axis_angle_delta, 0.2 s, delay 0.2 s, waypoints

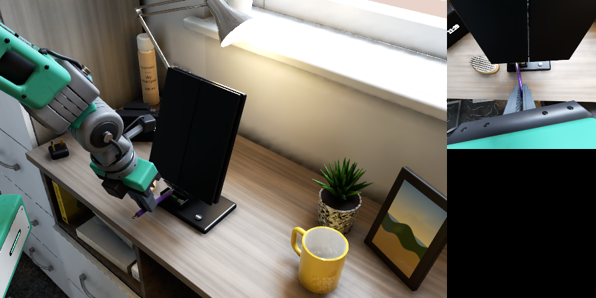R 369 272 82, 20 31 -93, 85 -53 0, 8. Camera 482 -399 693, 5 81 -59, 100 -6 0

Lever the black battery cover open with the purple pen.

position: 1.0 1.0 0.2; rotation: 0.02 0.18 0.98 0.7; gripper: 0.0
